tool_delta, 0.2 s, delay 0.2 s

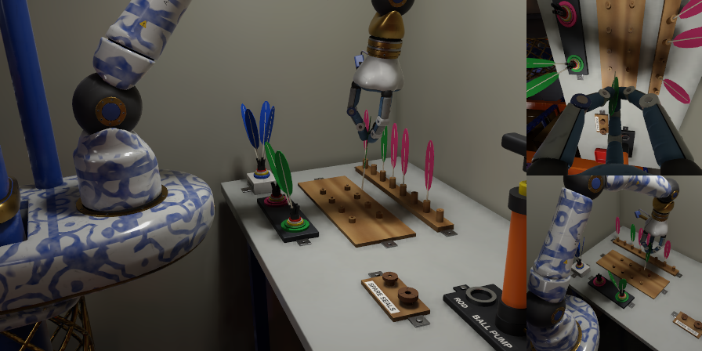R 186 286 973, -14 99 7, 95 15 -26, 1, tips 0 -7 148, 7 6 147, -7 6 147. Base. Camera 475, -2 35 94, 100 6 0

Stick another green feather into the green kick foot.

R465466508508503524499t500505498i497495498m502496499 B500500500
